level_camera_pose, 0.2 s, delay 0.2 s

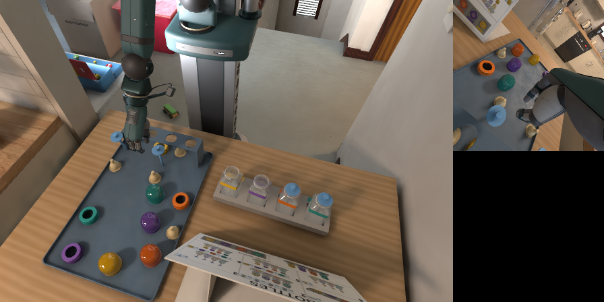R -238 657 513, -1 99 12, -25 12 -96, 9, tips 15 30 124, 16 64 126, 6 43 74. Base. Camera 812, 1 80 60, 100 -2 0
R440664378499599512475512404009t500500500i500500500m500500500 B500500500

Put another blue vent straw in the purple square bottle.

R418666391501599516457515411009t500501500i500499500
